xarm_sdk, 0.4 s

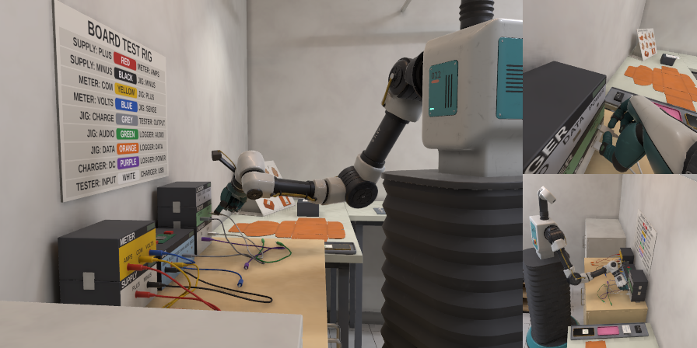R 444 -543 967, 49 -20 -85, -34 -94 3, 2, tips 20 34 107, 18 56 109, 6 45 63, -10 43 56, -22 42 51. Base. Camera 699 767 1198, -29 -95 -8, -96 29 -1
arm.set_servo_cartesian([444.4, -542.9, 966.9, 177.8, -31.7, -18.7])
arm.set_gripper_position(19)
arm.move_thumb(19.6, 33.8, 107.2)
arm.move_index(18.4, 56.5, 108.6)
arm.move_middle(6.5, 45.4, 62.6)
arm.move_ring(-10.0, 43.0, 56.4)
arm.move_little(-22.3, 41.8, 50.8)
base.move(0.0, 0.0, 0.0)

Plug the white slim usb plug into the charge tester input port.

arm.set_servo_cartesian([444.3, -543.3, 967.7, 178.8, -30.2, -17.2])
arm.set_gripper_position(0)
arm.move_thumb(19.7, 40.5, 103.9)
arm.move_index(19.3, 51.5, 105.8)
arm.move_middle(6.5, 45.5, 62.7)
arm.move_ring(-10.3, 43.4, 55.9)
arm.move_little(-22.0, 41.8, 50.8)
base.move(0.2, 0.0, 0.0)
